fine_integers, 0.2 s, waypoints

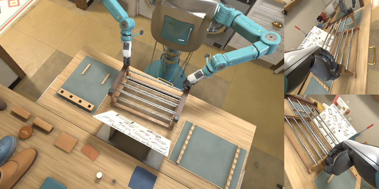R 472 -201 205, 0 0 -100, 96 28 0, 36, tips 15 21 124, 24 73 125, 6 72 125. L 478 203 208, 0 1 -100, -72 69 0, 37, tips 15 -20 124, 24 -73 126, 6 -73 125. Base. Camera 1139 114 1271, -41 -12 -90, -39 92 5
47222,-20052,20544,-18787,-25169,20,3613,1489,2140,12414,2424,7268,12502,585,7238,12502,47784,20338,20830,-12355,28821,60,3743,1495,-2036,12427,2382,-7259,12587,609,-7298,12548,0,0,0

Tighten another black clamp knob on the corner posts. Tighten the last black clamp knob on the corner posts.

47362,-20160,20552,-14285,-27927,-52,3650,1514,2192,12417,2423,7208,12498,584,7246,12498,47828,20277,20828,-16997,26333,11,3745,1514,-2006,12431,2384,-7238,12589,608,-7253,12559,19,-20,-1
